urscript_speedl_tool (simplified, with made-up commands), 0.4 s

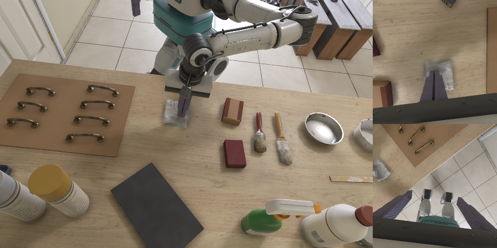R -169 416 750, 0 100 0, -65 0 76, 128. L 35 615 457, -8 100 1, -99 -8 7, 2. Camera 666, 7 83 55, 100 -8 0

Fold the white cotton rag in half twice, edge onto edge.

right: speedl(in_tool([0.000, 0.000, 0.000, 0.00, 0.00, 0.00]), a=5)
right: rq_move(0)
left: speedl(in_tool([0.020, -0.036, 0.028, -0.60, -0.01, 0.00]), a=5)
left: rq_move(249)
